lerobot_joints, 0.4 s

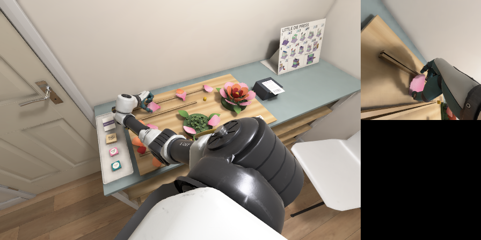R joints 33 7 47 -48 -70 49, 537 -442 37, -29 -43 -86, 67 -73 14, 39, tips 15 9 124, 15 84 125, 6 43 74, -10 40 66, -21 39 60. Torso joints 446. Base. Head -53 53. Camera 37 -63 691, 36 -48 -80, -80 -60 0
{"j1.pos": 33.2, "j2.pos": 7.1, "j3.pos": 46.8, "j4.pos": -48.5, "j5.pos": -70.5, "j6.pos": 49.4, "grip.pos": 41, "thumb_x.pos": 14.8, "thumb_y.pos": 9.5, "thumb_z.pos": 124.3, "index_x.pos": 14.8, "index_y.pos": 84.2, "index_z.pos": 125.4, "middle_x.pos": 6.2, "middle_y.pos": 43.4, "middle_z.pos": 74.3, "ring_x.pos": -9.9, "ring_y.pos": 40.0, "ring_z.pos": 66.2, "little_x.pos": -21.4, "little_y.pos": 39.2, "little_z.pos": 59.8, "t1.pos": 445.9, "forward.pos": 0.0, "left.pos": 0.0, "turn_left.pos": 0.0, "pan.pos": -53.1, "tilt.pos": 52.7}

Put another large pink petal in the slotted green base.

{"j1.pos": 33.4, "j2.pos": 7.1, "j3.pos": 45.7, "j4.pos": -48.7, "j5.pos": -69.8, "j6.pos": 50.2, "grip.pos": 25, "thumb_x.pos": 15.3, "thumb_y.pos": 14.3, "thumb_z.pos": 124.1, "index_x.pos": 14.8, "index_y.pos": 79.2, "index_z.pos": 125.4, "middle_x.pos": 6.3, "middle_y.pos": 43.4, "middle_z.pos": 74.4, "ring_x.pos": -9.9, "ring_y.pos": 40.0, "ring_z.pos": 66.3, "little_x.pos": -21.3, "little_y.pos": 39.0, "little_z.pos": 60.1, "t1.pos": 445.9, "forward.pos": 0.0, "left.pos": 0.0, "turn_left.pos": 0.0, "pan.pos": -53.0, "tilt.pos": 52.6}
